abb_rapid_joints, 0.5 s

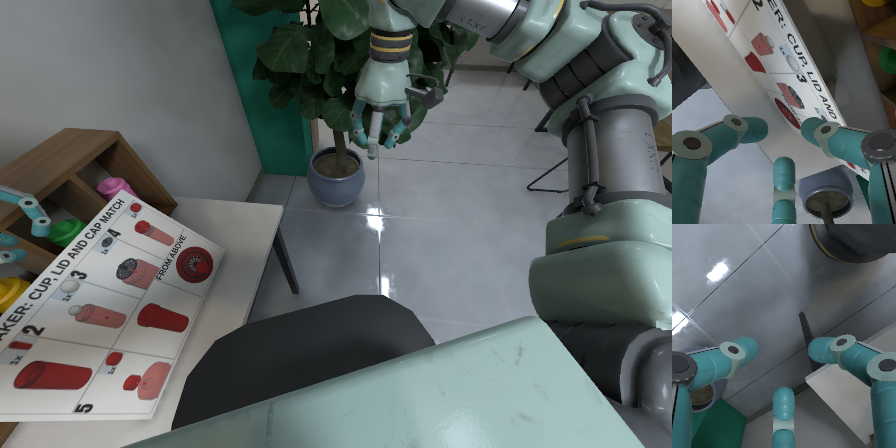R joints 109 40 -84 100 156 -133 22, 472 -201 1176, 0 0 -100, 0 100 0, 43, tips 0 -30 147, 25 15 146, -26 15 147. L joints 135 69 -118 107 152 -119 -34, 405 400 1153, 1 -7 -100, 35 93 -7, 30, tips 0 23 146, 20 -11 147, -20 -11 146. Torso joints 411. Base. Head -15 52. Camera 98 -18 1439, 59 -16 -79, -26 -97 0
T_ROB_R: MoveAbsJ [108.6,39.8,-83.9,100.1,156.4,-132.6,22.0], vmax, fine, tool0;
T_ROB_R: g_MoveTo 43.3;
T_ROB_R: Set_thumb [0.0,-30.0,146.8];
T_ROB_R: Set_index [25.4,14.7,146.4];
T_ROB_R: Set_middle [-25.7,14.6,146.5];
T_ROB_L: MoveAbsJ [135.0,69.5,-117.8,106.9,152.0,-119.4,-34.3], vmax, fine, tool0;
T_ROB_L: g_MoveTo 29.7;
T_ROB_L: Set_thumb [0.0,23.2,146.4];
T_ROB_L: Set_index [19.6,-11.1,146.7];
T_ROB_L: Set_middle [-20.0,-11.3,146.5];
Set_torso [410.9];
Set_base [0.0,0.0,0.0];
Set_head [-15.0,52.1];

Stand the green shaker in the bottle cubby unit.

T_ROB_R: MoveAbsJ [108.6,39.7,-83.9,100.1,156.4,-132.6,22.1], vmax, fine, tool0;
T_ROB_R: g_MoveTo 43.4;
T_ROB_R: Set_thumb [0.0,-30.1,146.8];
T_ROB_R: Set_index [25.7,14.9,146.5];
T_ROB_R: Set_middle [-25.5,14.7,146.0];
T_ROB_L: MoveAbsJ [139.1,61.5,-119.1,118.9,149.5,-113.8,-21.1], vmax, fine, tool0;
T_ROB_L: g_MoveTo 30.2;
T_ROB_L: Set_index [19.5,-11.0,146.9];
T_ROB_L: Set_middle [-20.0,-11.4,146.4];
